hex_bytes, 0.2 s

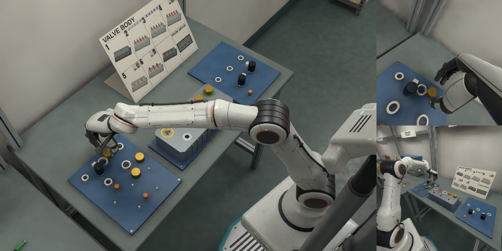R -294 1162 748, 1 100 0, -78 1 63, 49, tips 21 31 177, 34 101 178, 9 102 178, -14 57 94, -31 55 84. Base. Camera 1224, 0 81 59, 100 0 0

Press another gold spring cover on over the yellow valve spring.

814801845800800800A39800800800800800800800800800800800800800800800800800800
